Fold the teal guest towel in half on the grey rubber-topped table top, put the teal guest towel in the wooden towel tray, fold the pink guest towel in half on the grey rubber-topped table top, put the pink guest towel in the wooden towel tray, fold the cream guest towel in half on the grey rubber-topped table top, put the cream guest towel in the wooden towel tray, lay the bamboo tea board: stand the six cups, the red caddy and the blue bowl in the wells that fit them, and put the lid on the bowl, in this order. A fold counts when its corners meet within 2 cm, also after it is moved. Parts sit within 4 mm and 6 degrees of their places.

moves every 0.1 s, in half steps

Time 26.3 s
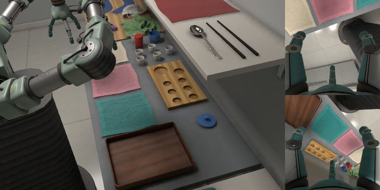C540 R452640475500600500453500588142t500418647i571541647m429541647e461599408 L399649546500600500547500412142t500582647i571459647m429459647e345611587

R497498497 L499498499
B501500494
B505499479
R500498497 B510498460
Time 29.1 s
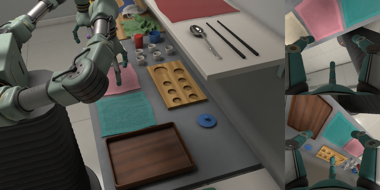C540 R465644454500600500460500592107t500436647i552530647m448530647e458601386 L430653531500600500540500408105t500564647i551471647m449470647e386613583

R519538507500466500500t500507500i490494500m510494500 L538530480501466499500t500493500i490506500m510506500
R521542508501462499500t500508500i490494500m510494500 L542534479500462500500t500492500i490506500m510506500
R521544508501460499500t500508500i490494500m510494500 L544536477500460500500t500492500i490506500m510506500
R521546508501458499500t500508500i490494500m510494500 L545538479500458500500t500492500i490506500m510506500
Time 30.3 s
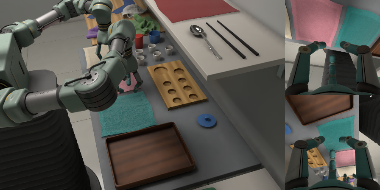C540 R476666459500600500412500548042t500468646i523513646m477513646e462612390 L452671522500600500588500452039t500531647i522487646m478487646e405626573

R521548508500460500500t500503499i497498499m503498499 L547538477500460500500t500496499i497502499m503502499
R524546509501460499500t500512497i489494496m511494496 L545536476501458499500t500498501i505497502m495497502
R522546507501460499500t500498502i510506504m490506504 L545538476501458499500
R522546510501458499500t500498502 L545536476501458499500i507496502m493496502
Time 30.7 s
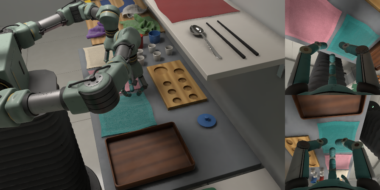C540 R480674460500600500404500528027t500475645i517510644m483510644e463616391 L459677518500600500596500472037t500528647i523487647m478487647e410631568

R522546510500458500500e503520513 L545538479500458500500e536542463
R522548510500458500500e506528519 L545536479500458500500
R522548510500458500500e506530519 L545538479500458500500
R522546510500458500500 L545536479500458497500
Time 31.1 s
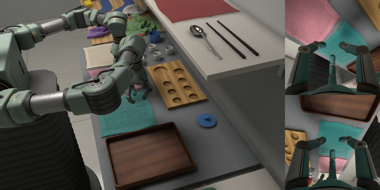C540 R484682462500600500400500505040t500472647i524514647m476514647e464619394 L466684515499600500600501495040t500528647i524486646m476486646e415637562

R522546510500458500500 L544538477501458499500
R522548510500460500500 L544538477500460497500
R522552510501462499500 L544544480500462500500
R519556510501468499500 L541548483500468500500
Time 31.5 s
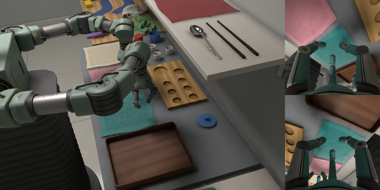C540 R488690463499600500401499484040t500472647i524514647m476514647e465623397 L474690511500600500599500516040t500528647i524486646m476486646e420642556

R518562508501474499500 L535556488500474500500
R515564508500482500500 L527560492501482499500
R514564507500488500500 L520562496500488497500
R511560506 L514558498e507530483
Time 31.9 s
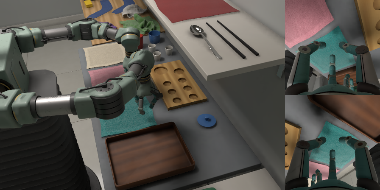C540 R491700464499600500404499474040t500472647i524514647m476514647e465629399 L478700510500600500596500526040t500528647i524486646m476486646e422648552

R510552505 L511550501
R505542503 L507542499500500500500
R504530502 L506532500
R501522501 L501524499
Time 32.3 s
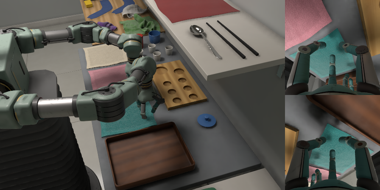C540 R492707465499600500404499473040t500472647i524514647m476514647e466634401 L480707510500600500596500527040t500528647i524486646m476486646e422651550

hold
R500506500
hold
hold
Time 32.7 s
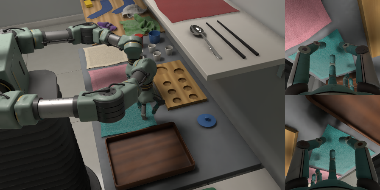C540 R493708465500600500404500473040t500472647i524514647m476514647e466636402 L480708510500600500596500527040t500528647i524486646m476486646e422652550

hold
hold
hold
R496496498
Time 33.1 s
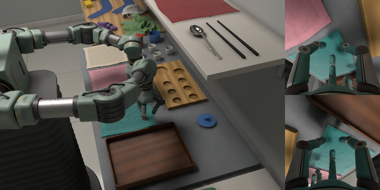C540 R493708465500600500404500473040t500472647i524514647m476514647e466636402 L480708510500600500596500527040t500528647i524486646m476486646e422652550

R496494498 L497494500
hold
R496494498
hold
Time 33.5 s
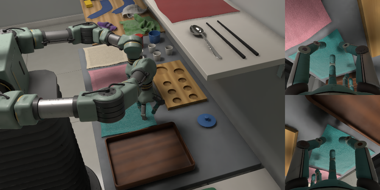C540 R493708465500600500404500473040t500472647i524514647m476514647e466636401 L480708510500600500596500527040t500528647i524486646m476486646e422652550

hold
hold
R497502500 L497502500
R497506500 L497506497
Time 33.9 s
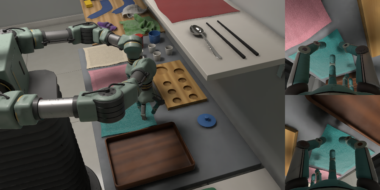C540 R492708465500600500404500473040t500472647i524514647m476514647e465636401 L480708510500600500596500527040t500528647i524486646m476486646e422652550

R499514499 L497514497
R500520500 L497520497
R500524500 L499526499
R500526500 L500526497
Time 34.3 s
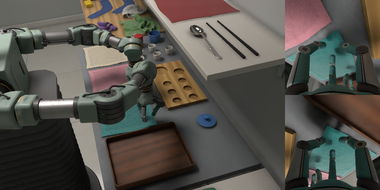C540 R493712465499600500404499473040t500472647i524514647m476514647e465637402 L480712510500600500596500527040t500528647i524486646m476486646e422654550

R499526499 L500526497
R499526499 L500526497
R499522499 L499522499
R500518500 L499516499
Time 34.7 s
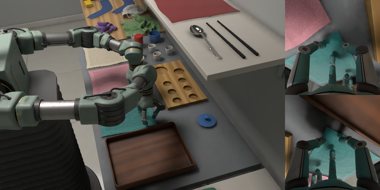C540 R493716465499600500404499473040t500472647i524514647m476514647e465640402 L480716509500600500596500527040t500528647i524486646m476486646e422657549

L499508499
hold
hold
hold
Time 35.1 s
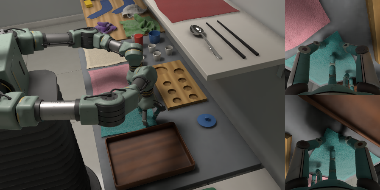C540 R493717465500600500404500473040t500472647i524514647m476514647e465641402 L481717509500600500596500527040t500528647i524486646m476486646e422657548

hold
R496500498 L496500498
R496502498 L496502498
R496506498 L497506500
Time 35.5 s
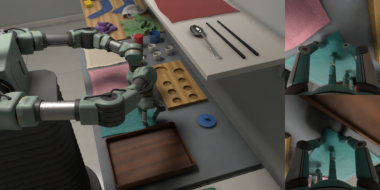C540 R493717465500600500404500473040t500472647i524514647m476514647e465641402 L480717509500600500596500527040t500528647i524486646m476486646e422658548

R499506499 L497506500
R499508499 L499506499
R497508500 L499506499
R497508500 L499506499
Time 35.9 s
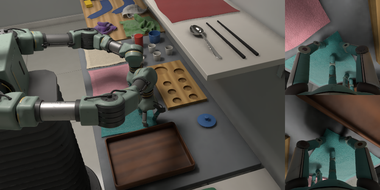C540 R493719465500600500404500473040t500472647i524514647m476514647e465642403 L481719509500600500596500527040t500528647i524486646m476486646e422658548

R497506500 L497506500
R497506500 L497506500
L497506500
L497506500
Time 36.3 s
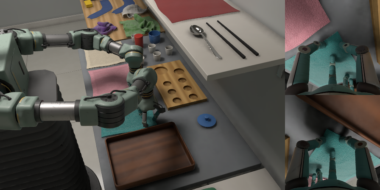C540 R493719465500600500404500473040t500472647i524514646m476514646e465643403 L480719509500600500596500527040t500528647i524486646m476486646e422659548

hold
hold
Rt500505500i496498500m504498500 Lt500494500i496502501m504502501
L499504499i496502500m504502500
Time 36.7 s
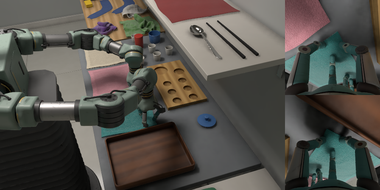C540 R493719465500600500404500473040t500473647i524514647m476514647e465643403 L480719509500600500596500527039t500527647i524486647m476486647e422659548

R496504501
R497504503t500500499i495497500m505497500 Lt500493499i497501499m506503499
R496504504i499499500 L499504496t500494499i498501499
Rt500499500m505497500 Lt500494499
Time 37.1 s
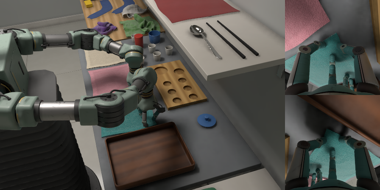C540 R493719465500600500404500473038t500474646i525513648m478513647e465643403 L481719509500600500596500527033t500521647i525487647m478487647e422659548

Ri498500499m506496499 Lt500495500i499500500m501501500
R498504504t500499500m506496499 L499504499t500495500
Rt500506498i489496496m509494496 L500504497t500495500
R498504504t500519492i474487487m524486486 Lt500494500
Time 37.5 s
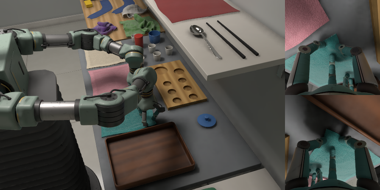C540 R493719466499600500404499473030t500476646i522512646m483510646e465643404 L481719508500600500596500527031t500517647i525486647m479486647e422659547

Rt500529484i462480474m535480472 L499504496t500494499
R497500503t500529483i466480473m533481472
R499498501t500520488i474486479m526487478 L496504496t500486493i482510492m516512492
R497500500i475486480m525488480 L496502496t500476485i467519481m531520480
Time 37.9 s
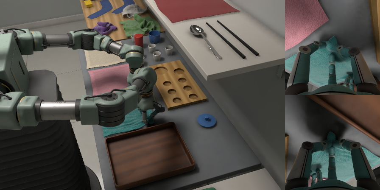C540 R493720467499600500404499473002t500489641i509505640m494501639e465643404 L481719508500600500596500527016t500508645i519489645m485491645e422659547

R499502499i474486479m525488479 Lt500470478i459523469m539524468
Rt500520487i473485478m526487478 L497500497t500476482i471517476m530518474
R499504499t500521487 L496502498i472517477m527519475
L497502500t500477483m523518478
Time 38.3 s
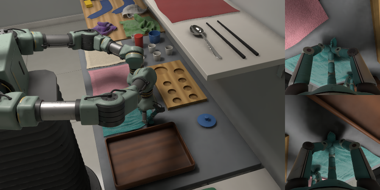C540 R493720467500600500404500473002t500489642i509505641m495501640e465643404 L481720508500600500596500527002t500505642i512492642m496493640e422659547

Rm527487477
Rt500521486i472484477 L499502501
R497504497m527486476 Lt500476483
Rt500522486i472484476
